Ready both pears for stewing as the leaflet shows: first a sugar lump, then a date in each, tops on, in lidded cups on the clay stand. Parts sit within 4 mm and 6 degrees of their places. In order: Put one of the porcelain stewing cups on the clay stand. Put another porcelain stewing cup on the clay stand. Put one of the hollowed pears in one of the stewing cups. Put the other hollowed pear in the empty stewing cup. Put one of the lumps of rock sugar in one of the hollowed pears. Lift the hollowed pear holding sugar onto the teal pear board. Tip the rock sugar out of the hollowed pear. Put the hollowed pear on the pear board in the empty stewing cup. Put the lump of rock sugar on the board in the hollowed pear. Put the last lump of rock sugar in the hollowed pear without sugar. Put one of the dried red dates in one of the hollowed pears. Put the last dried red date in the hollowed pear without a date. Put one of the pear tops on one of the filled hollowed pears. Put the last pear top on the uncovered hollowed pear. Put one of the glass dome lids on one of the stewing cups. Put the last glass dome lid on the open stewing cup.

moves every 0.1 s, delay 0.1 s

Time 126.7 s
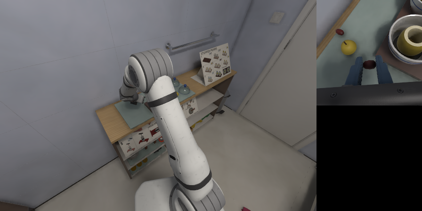C545 R472647415518574565595504468023e497540322

R504484502501482500500
R507486502500482499500
R509488502500483499500
R511490502499482499500
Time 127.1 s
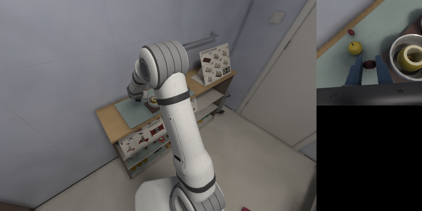C545 R475640416499573568600504497023e507533317

R513494501498482499500
R514497501498483499500
R515500501498483499500
R516501502498483498500
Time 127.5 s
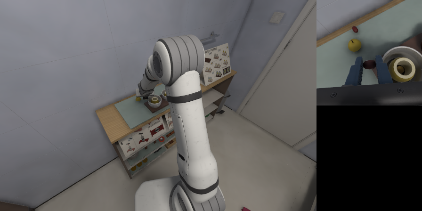C545 R480638416485575565598502520023e513531316

R517503502499482498500
R518505501499482499500
R520505502499483499500
R522505502499484499500
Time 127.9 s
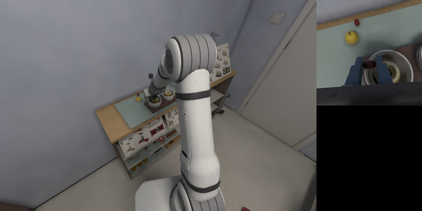C545 R489640417469577556588500548023e521531319

R521505501498488499500
R519504501498493499500
R511503501
hold
